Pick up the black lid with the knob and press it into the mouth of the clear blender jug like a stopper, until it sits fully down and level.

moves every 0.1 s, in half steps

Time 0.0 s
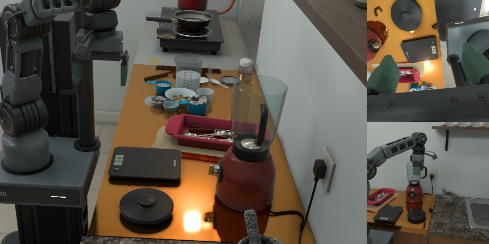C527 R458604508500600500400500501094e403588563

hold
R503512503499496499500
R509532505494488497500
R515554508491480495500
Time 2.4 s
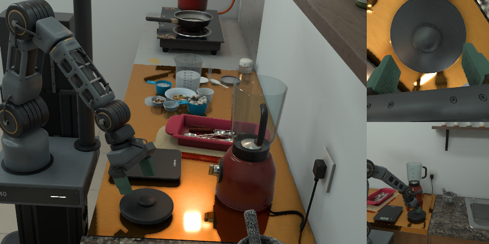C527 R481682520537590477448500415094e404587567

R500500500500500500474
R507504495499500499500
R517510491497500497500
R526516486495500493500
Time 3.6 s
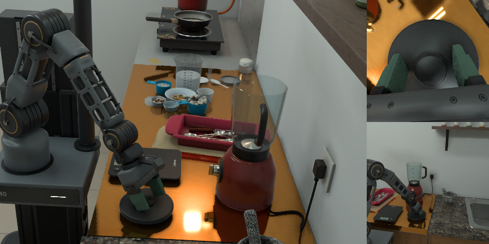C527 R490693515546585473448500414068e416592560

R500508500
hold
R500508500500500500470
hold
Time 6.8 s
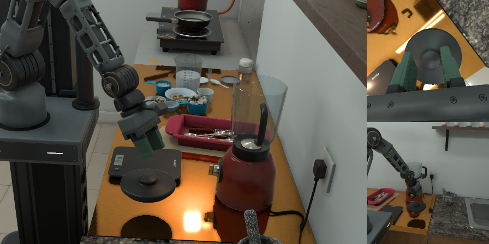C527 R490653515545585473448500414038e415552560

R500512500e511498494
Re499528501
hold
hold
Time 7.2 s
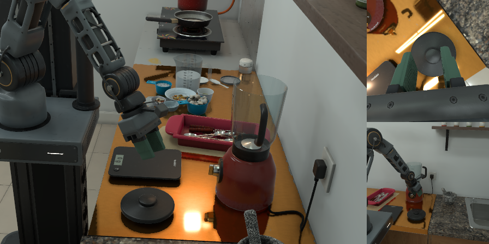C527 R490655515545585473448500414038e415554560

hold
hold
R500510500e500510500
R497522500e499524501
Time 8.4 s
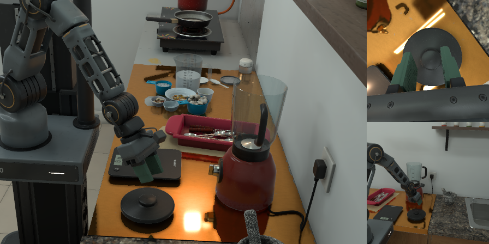C527 R490674515545585473448500414038e416572559

R500542500e500542500
R500542500e500542500
R500540500e499542501
R500530500e493540505
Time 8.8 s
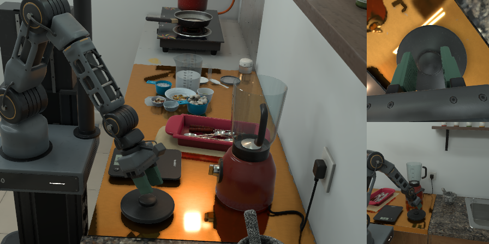C527 R490683515545585473448500414038e416581559

R500516500e492526506
hold
hold
hold
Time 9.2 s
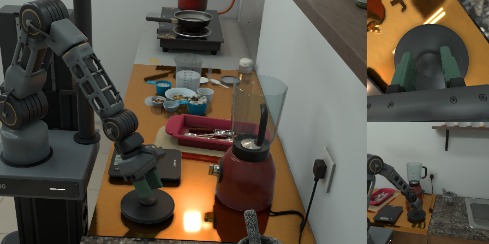C527 R490685515545585473448500414038e415584560

hold
hold
R499504501500500500530
R499506501
R500508503
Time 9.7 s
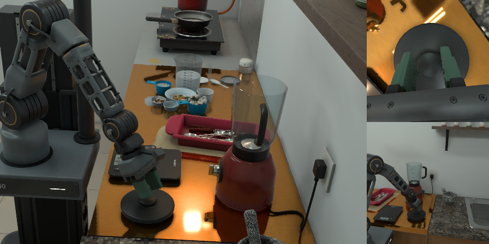C527 R490686515545585473448500414038e416584560

R501508501
R501510501
R501512501500498500500
R500516503
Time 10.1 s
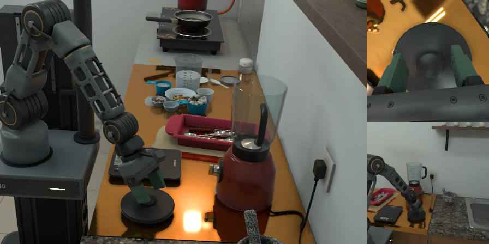C527 R491688515546585473449500414068e417585559

R499520501
R500520500
R500520500
R500516500
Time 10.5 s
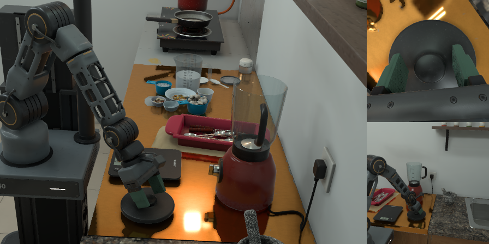C527 R491692515546585473449500414068e419587558

R500512500
hold
hold
R500502500500500500470
hold
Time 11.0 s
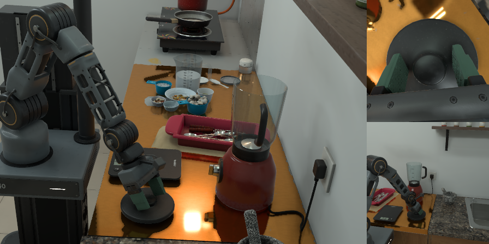C527 R491693515546585473449500414067e420587557

hold
hold
hold
hold
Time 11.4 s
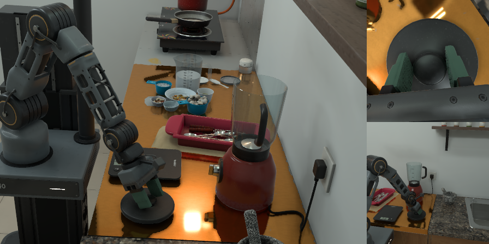C527 R491693515546585473449500414050e420587557

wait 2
R499500501
R499490501e501488499
R500476500e503474500
R503460500e501462499
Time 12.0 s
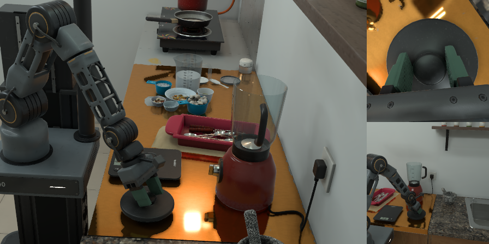C527 R491691515546585473449500414050e420584557

R500452500e497456503
R500444500e493452505
R500450500e496454502
R500456500e500456500
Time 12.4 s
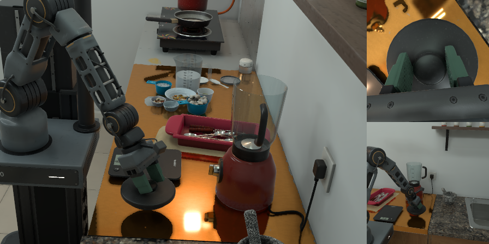C527 R491680515546585473449500414050e419575558

R500456500e499456501
R500458500e500458500
R500460500e500460500
R500460500e500460500
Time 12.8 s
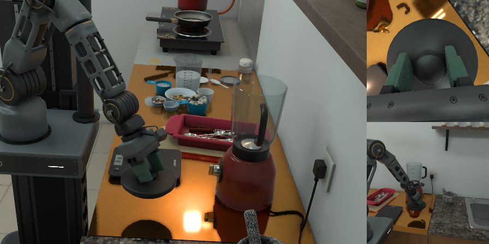C527 R491671515546585473449500414050e419566558

R499458501e500458500
R497458500e500456500
R500458500e500458500
R500460500e500460500
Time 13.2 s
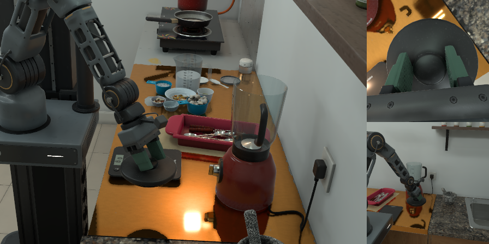C527 R491662516546585473449500414050e419557558

R500460500e501460499
R500468500e507462495
R500480500e507472495
hold
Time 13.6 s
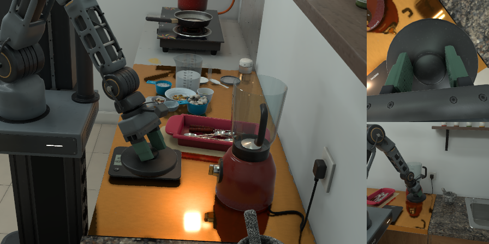C527 R491656516546585473449500414049e420549557

hold
hold
hold
hold
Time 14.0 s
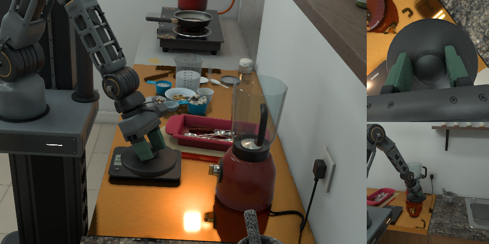C527 R491656516546585473449500414049e420549557

R500474500
R501448499
R504420501500498500500
R510404504500494500500
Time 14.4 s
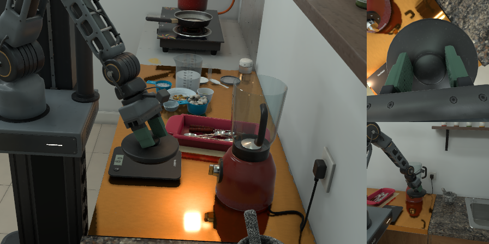C527 R491643516546585473450500413049e415546560

R522394506500492500500
R529396510500490500500
R540402512500488500500
R549406515500488500500
